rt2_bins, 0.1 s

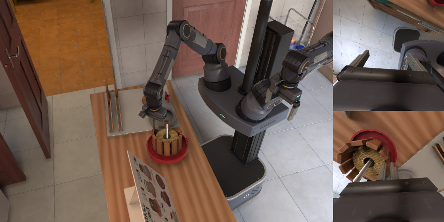R 540 -25 154, 0 0 -100, 47 -89 0, 10. L 180 360 404, 0 0 -100, 0 -100 0, 110. Base. Camera 1014 874 1233, -37 -62 -69, -85 52 0

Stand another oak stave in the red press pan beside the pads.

0 128 128 126 128 128 128 255 128 128 128 128 128 128 0 128 128 128
